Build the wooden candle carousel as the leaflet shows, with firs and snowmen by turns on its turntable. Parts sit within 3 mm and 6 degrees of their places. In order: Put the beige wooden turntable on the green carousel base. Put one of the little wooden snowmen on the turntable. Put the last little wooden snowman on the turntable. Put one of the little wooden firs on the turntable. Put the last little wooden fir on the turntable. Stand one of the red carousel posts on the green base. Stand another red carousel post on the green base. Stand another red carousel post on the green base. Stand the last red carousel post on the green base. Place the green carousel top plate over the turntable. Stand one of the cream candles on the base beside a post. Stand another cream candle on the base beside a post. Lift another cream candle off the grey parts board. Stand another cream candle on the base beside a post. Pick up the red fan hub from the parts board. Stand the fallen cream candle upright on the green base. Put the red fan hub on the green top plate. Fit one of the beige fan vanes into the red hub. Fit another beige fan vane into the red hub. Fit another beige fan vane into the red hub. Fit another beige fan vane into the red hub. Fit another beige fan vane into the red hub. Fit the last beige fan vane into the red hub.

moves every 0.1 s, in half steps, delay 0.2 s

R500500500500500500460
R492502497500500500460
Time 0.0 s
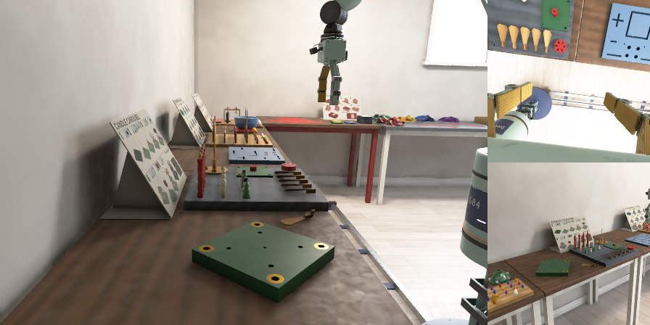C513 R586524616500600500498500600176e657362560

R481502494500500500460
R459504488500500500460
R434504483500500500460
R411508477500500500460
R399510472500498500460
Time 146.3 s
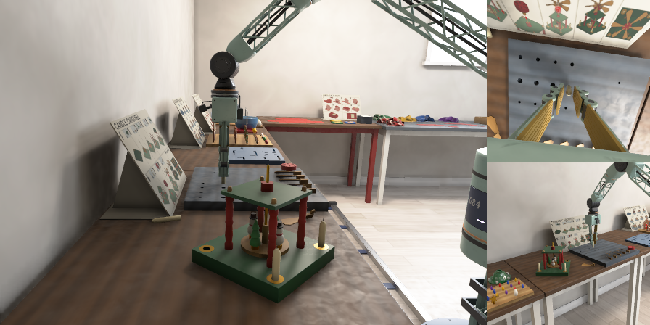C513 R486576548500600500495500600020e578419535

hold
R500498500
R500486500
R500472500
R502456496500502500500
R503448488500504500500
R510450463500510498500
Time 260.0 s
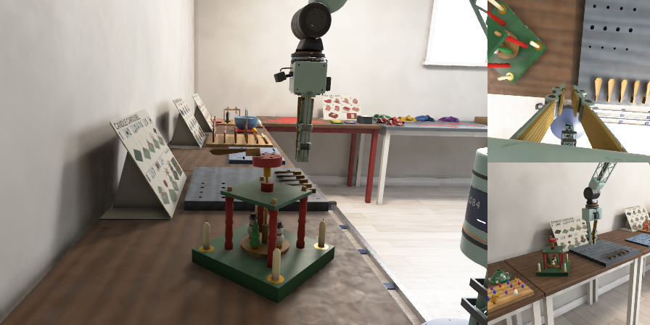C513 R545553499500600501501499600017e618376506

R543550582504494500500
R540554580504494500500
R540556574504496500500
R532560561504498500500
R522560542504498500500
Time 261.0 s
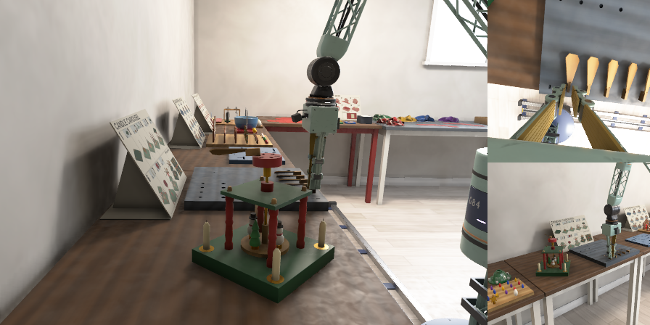C513 R559582527500600502495498600017e604388522

R500504500
hold
hold
R500500500500500500483
hold
R498500500
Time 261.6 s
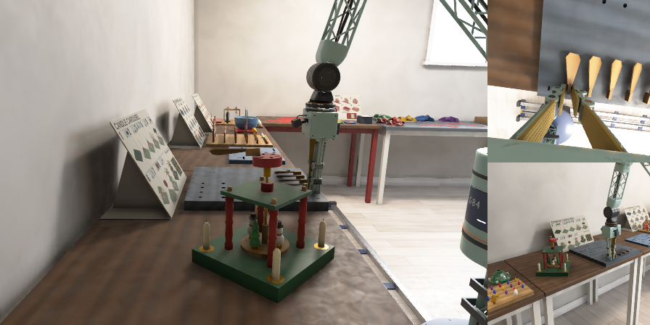C513 R559583527500600503495497600017e603389522

hold
R498502500
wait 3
R498500500
R498490500
R498476500
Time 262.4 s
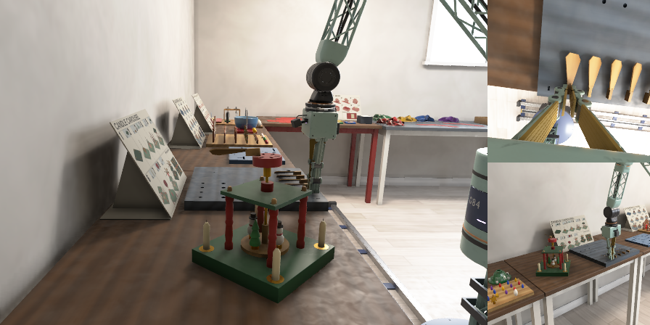C513 R559583527500600503495497600007e603389522

R495456494500496500500
R492442485500490500500
R484432459500482500500
R473430436500474500500
R463432417500464498500
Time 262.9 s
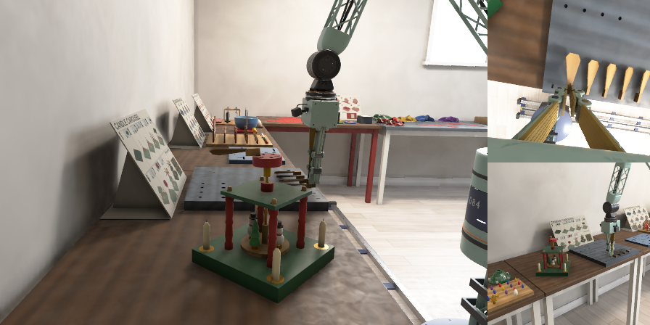C513 R557571523499600503488497599007e611381519

R460436410498456498500
R460438404496452500500
R458438402494448501500
R457440400494444501500
R457444400494442501500
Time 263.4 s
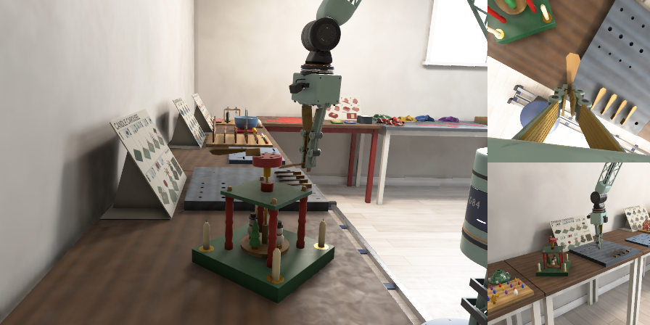C513 R547553499498600503450496586007e620375505

R457444400496440500500
R458444402496440500500
R457446400494438499500
R457446398494438499500
R455448398494440499500
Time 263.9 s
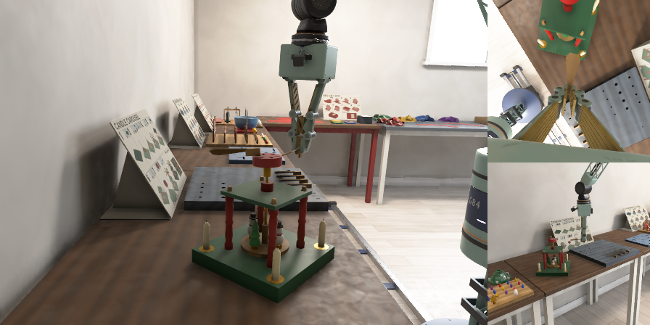C513 R536538473498600500412498547007e623375493

R457450396496442500500
R455452396496444500500
R457454396496448500500
R455462398496454500500
R458472402496460500500
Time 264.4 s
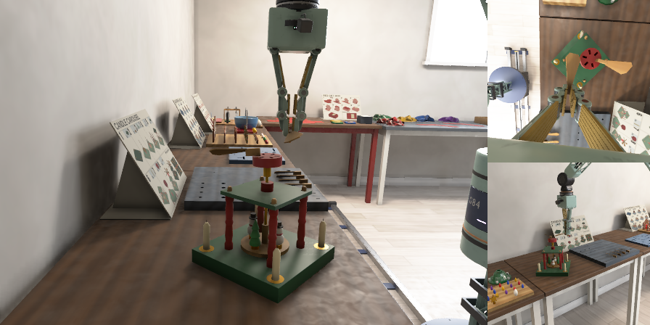C513 R525524446500600499400500496007e620379481

R463488413496468500500
R469506429496476500500
R479526452496482500500
R487538471496486500500
R495536486
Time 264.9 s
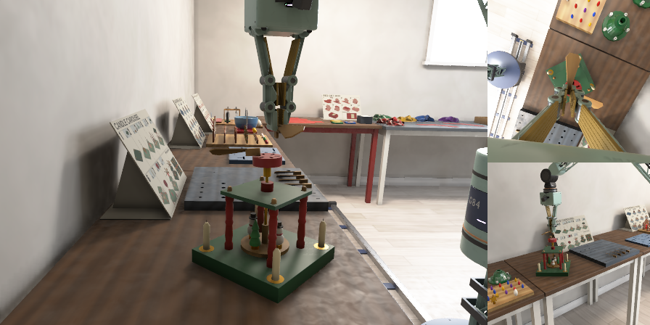C513 R516522426502600498405502469007e613388470

R498524496496498502500
R500510500
hold
hold
hold
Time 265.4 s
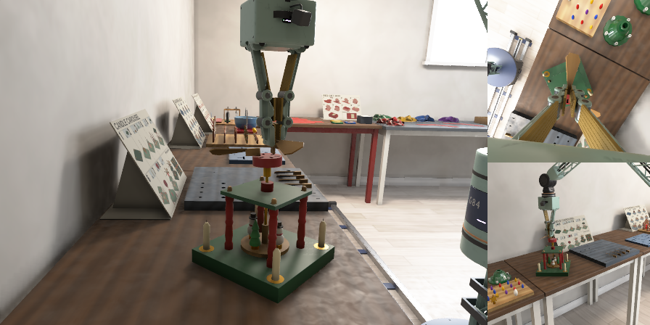C513 R515527424501600496406500466007e611390470

R498502500500500498500
R496506498500500496500
R494510499499500494500
R496510500
R500512500
R500508500
